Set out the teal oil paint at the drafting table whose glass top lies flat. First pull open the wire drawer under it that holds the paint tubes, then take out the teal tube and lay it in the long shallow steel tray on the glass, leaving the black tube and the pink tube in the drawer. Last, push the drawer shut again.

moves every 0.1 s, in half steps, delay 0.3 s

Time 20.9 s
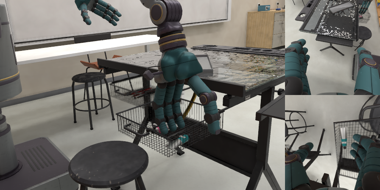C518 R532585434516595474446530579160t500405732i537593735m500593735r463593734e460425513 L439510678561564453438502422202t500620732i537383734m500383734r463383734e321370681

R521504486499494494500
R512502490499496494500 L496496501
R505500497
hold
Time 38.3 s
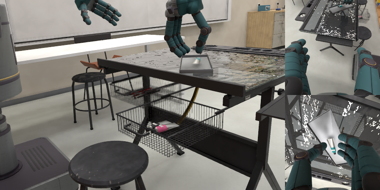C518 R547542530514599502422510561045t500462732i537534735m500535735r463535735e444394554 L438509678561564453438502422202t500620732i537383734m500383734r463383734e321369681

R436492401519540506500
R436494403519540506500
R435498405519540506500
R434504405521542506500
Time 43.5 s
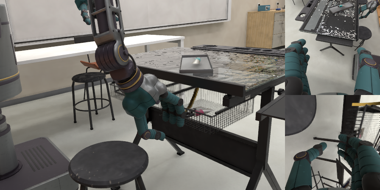C518 R514602468544582536564443552045t500462732i537535735m500535734r463535735e454427476 L439509678561564453438502422202t500620732i537383734m500383734r463383734e321370681

hold
R502496502500502500500
hold
R502494502
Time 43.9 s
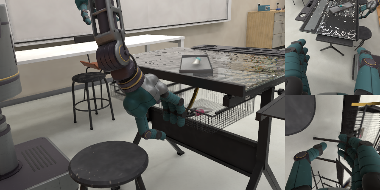C518 R515602469544582536564443552045t500462732i537535735m500535734r463535735e454428477 L439509678561564453438502422202t500620732i537383734m500383734r463383734e321370681

Ri500502500
R500496502
R499496504
R501496504
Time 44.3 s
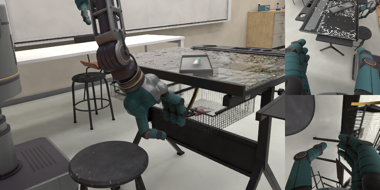C518 R515602469544582536564443551045t500462732i537535735m500535734r463535735e454428477 L439509678561564453438502422202t500620732i537383734m500383734r463383734e321370681

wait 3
R489490494t500495499i500509501m500505500r500506500
R475482483t500489500i500516501m500511500r500511500
R454472464t500484500i500519500m500516500r500516500
R438462453t500482500i500516500m500518500r500518500
R428456445t500481500i500515500m500518500r500518500e485468473
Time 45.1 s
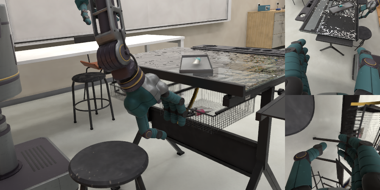C518 R515601469544582536564443551047t500461732i537537735m500536734r463536735e454427477 L439510678561564453438502422202t500620732i537383734m500383734r463383734e321370681

R424456444t500481500i500515500m500518500r500518500
R431460447t500480500i500517500m500519500r500518500
R444466456t500480500i500518500m500519500r500519500
R459476469t500480500i500518500m500519500r500519500
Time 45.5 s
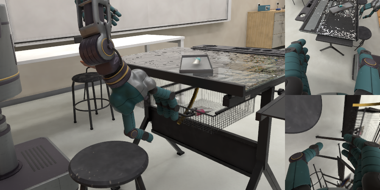C518 R504595460545582535564443551085t500443732i537557735m500555735r463556735e452420472 L438509678561564453438502422202t500620732i537383734m500383734r463383734e321370681

R475484481t500480500i500518500m500518500r500519500
R487492491t500481500i500518500m500518500r500518500
Rt500481499i500518499m500518499r500518499
Rt500486500i500516500m500518500r500518500
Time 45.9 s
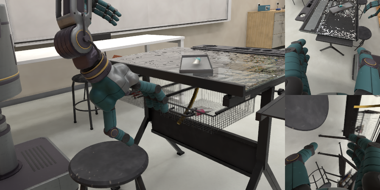C518 R493588451545582535564443551130t500420732i537578735m500578735r463578735e448414466 L439509678561564453438502422202t500620732i537383734m500383734r463383734e321370681

Rt500484500i500512500m500516500r500517500
R496496501t500482500i500514500m500513501r500515500
Rt500488500i500512499m500508500
Rm500505500r500504500
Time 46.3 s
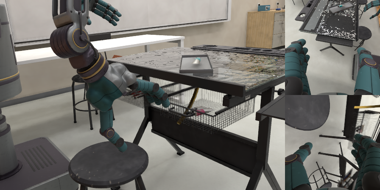C518 R491588450544582536564443551174t500399732i537600735m500601735r463601735e448414465 L439510677561564453438502422202t500620732i537383734m500383734r463383734e321370681

Rt500497500
Rt500497499
hold
hold
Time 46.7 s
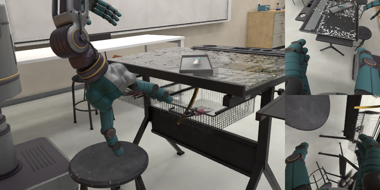C518 R491588450544582536564443551202t500383732i537616734m500615735r463616735e448414465 L439509678561564453438502422202t500620732i537383734m500383734r463383734e321370681

hold
hold
hold
hold
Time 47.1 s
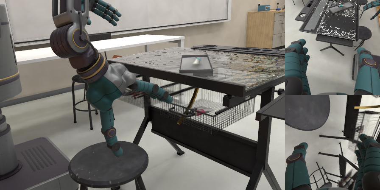C518 R491588450544582536564443551202t500381732i537617734m500617735r463617735e448414465 L439509678561564453438502422202t500620732i537383734m500383734r463383734e321370681

hold
hold
hold
hold
